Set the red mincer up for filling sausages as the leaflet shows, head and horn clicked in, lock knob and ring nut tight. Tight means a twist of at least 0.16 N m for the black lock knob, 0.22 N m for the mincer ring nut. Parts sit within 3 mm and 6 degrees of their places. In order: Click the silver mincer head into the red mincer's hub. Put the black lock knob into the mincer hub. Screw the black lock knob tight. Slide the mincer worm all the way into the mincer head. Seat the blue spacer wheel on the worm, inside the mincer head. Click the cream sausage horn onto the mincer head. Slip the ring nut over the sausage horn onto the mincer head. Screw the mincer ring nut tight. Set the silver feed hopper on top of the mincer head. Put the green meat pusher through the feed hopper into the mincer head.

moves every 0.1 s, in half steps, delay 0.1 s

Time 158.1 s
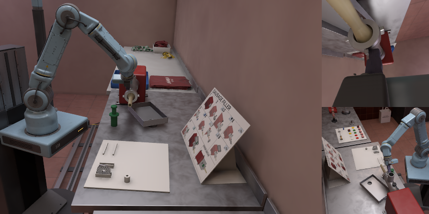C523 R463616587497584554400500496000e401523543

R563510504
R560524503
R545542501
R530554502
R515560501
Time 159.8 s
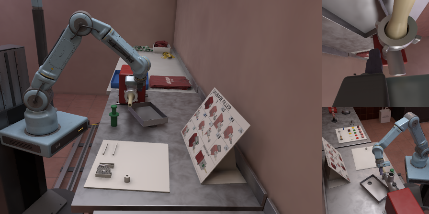C523 R476616588498584554400500496000e411528545

R375506494
R414546496500500500500
R460566499
R504532501
R530484500
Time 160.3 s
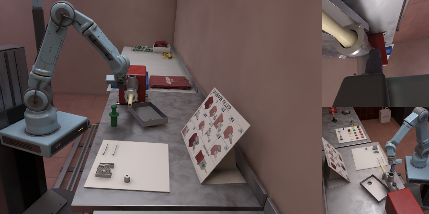C523 R453621587498584554400500496000e398521543

R545468501
R556480502
R562492502
R565498503
R565510503
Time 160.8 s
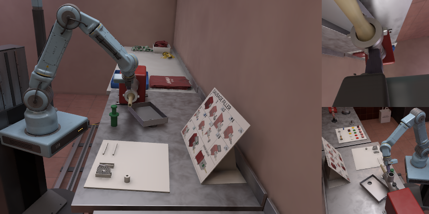C523 R465616587498584554400500496000e403524544

R560522503
R545540501
R530554500
R515564499
R504554499
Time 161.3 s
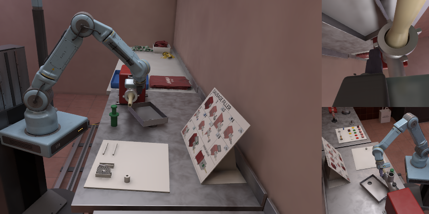C523 R478624588498584555400500496000e417531545

R503484503
R502412506
R465396502
R421428498
R387468497
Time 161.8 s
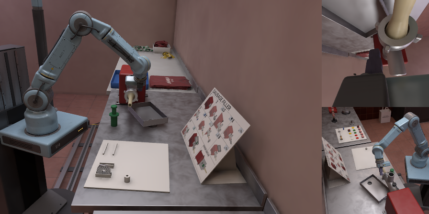C523 R476616588498584555400500496000e411528545

R378506496
R411546495
R459566497
R504532501
R530484500
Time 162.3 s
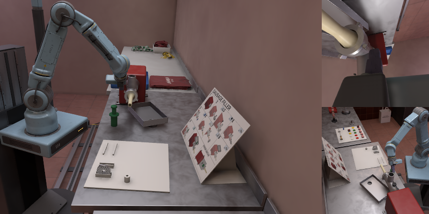C523 R453621587498584554400500496000e398521543

R547468501
R558480501
R563492504
R565498503
R565510503
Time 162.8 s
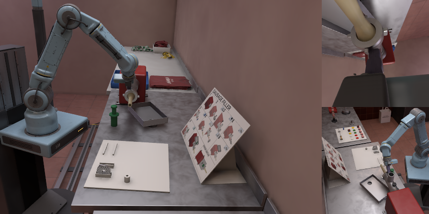C523 R465616588498584554400500496000e403524544

R558520503
R539526503
R522530501
R513532502
R513532502
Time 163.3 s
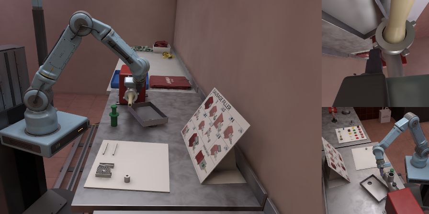C523 R477621588498584555400500496000e414530545

R509520501
hold
R502508499
hold
hold
R502490495
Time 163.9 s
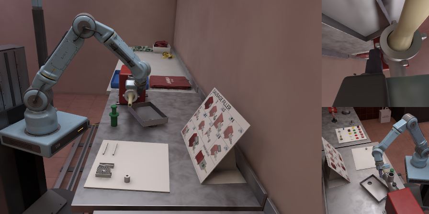C523 R479624589498584555400500496000e417532546

R504472486497498497500
R509462470494482489500
R517470458490462482522
R529498460485442474500
R535524467479424465500
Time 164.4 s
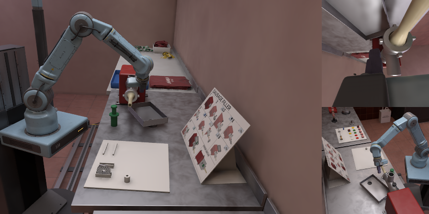C523 R482618581496587549403509476001e415530543

R539538472477414464500
R539538472477414465500
R539536472479412469500
R538536470478412474500
R540538469478410478500
